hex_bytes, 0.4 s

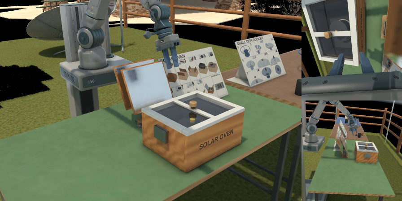R 87 352 1222, 23 93 -29, -57 37 73, 36. Base. Camera 656, -1 39 92, 100 2 0

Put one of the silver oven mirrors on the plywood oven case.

73EBCC59184A80A7FDABC800800800
